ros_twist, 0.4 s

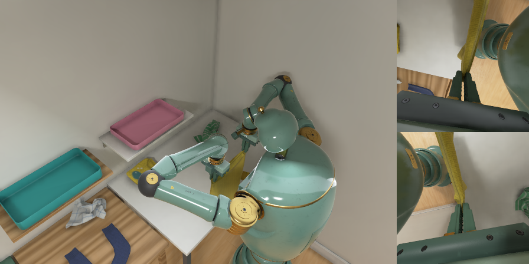R 286 -139 1097, 4 -1 -100, 100 -1 4, 4. L 287 94 1098, 4 -1 -100, -100 0 -4, 7. Base. Camera -197 766 2106, 48 -56 -67, -75 -66 1

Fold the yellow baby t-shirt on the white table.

right_twist: {linear: {x: 0.060, y: 0.000, z: -0.061}, angular: {x: 0.00, y: -0.05, z: 0.00}}
right_gripper: {position: 0.002}
left_twist: {linear: {x: 0.061, y: -0.001, z: -0.062}, angular: {x: 0.01, y: -0.03, z: 0.00}}
left_gripper: {position: 0.008}
cmd_vel: {linear: {x: 0.000, y: 0.000}, angular: {z: 0.000}}
